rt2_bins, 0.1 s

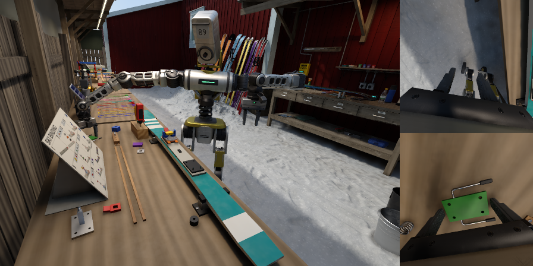R 206 -732 14, 0 0 -100, -92 40 0, 106. L 370 222 234, 0 0 -100, 0 -100 0, 50. Base. Camera 1296 -3 515, -93 -2 -36, -5 100 6

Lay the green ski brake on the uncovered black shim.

0 128 128 128 128 128 128 8 128 128 128 128 128 128 139 128 128 128
